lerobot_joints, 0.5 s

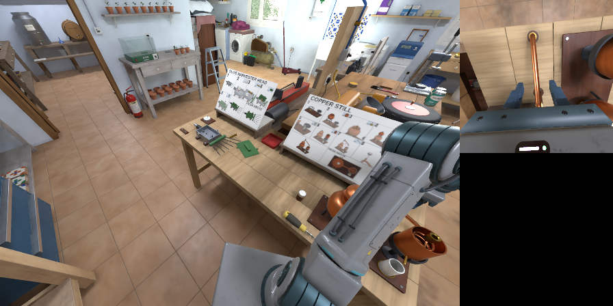R joints 30 42 -33 83 24 63 57, 429 -451 132, -1 0 -100, -83 56 1, 50. Torso joints 455. Base. Camera 3 167 690, 70 15 -70, 21 -98 0
{"j1.pos": 29.5, "j2.pos": 42.1, "j3.pos": -33.4, "j4.pos": 82.8, "j5.pos": 23.9, "j6.pos": 62.5, "j7.pos": 56.6, "grip.pos": 46, "t1.pos": 455.0, "forward.pos": 0.0, "left.pos": 0.0, "turn_left.pos": 0.0}

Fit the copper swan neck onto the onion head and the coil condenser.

{"j1.pos": 30.3, "j2.pos": 44.6, "j3.pos": -31.6, "j4.pos": 85.2, "j5.pos": 25.7, "j6.pos": 57.5, "j7.pos": 54.8, "grip.pos": 46, "t1.pos": 455.0, "forward.pos": 0.0, "left.pos": 0.0, "turn_left.pos": 0.0}
